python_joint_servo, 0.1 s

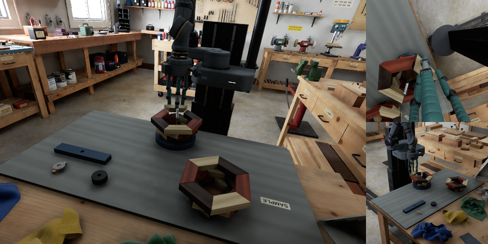R joints 87 -100 21 134 -7 29 71, 326 -99 130, -1 0 -100, -91 -42 1, 52. Torso joints 851. Base. Camera 1058 161 459, -85 -26 -47, -33 94 8
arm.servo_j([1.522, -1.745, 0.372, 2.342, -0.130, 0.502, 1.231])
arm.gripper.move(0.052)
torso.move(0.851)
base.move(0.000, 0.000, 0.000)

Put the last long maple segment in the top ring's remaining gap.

arm.servo_j([1.526, -1.749, 0.382, 2.339, -0.120, 0.483, 1.248])
arm.gripper.move(0.043)
